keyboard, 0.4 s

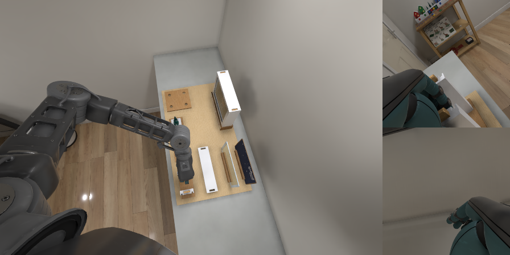R 288 -285 -52, 49 -36 79, -18 -93 -31, 96, tips 15 -12 123, 21 106 124, 4 106 125, -13 107 122. L -34 748 74, 0 100 0, -18 0 98, 16, tips 15 -30 125, 24 -61 125, 6 -61 126, -10 -40 66. Base. Head 29 68. Camera 914, 0 93 37, 100 0 0

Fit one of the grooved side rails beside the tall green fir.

L> x16 thumb 1 -13 -4 index 0 5 -2 middle 0 7 -3 ring 0 0 -3
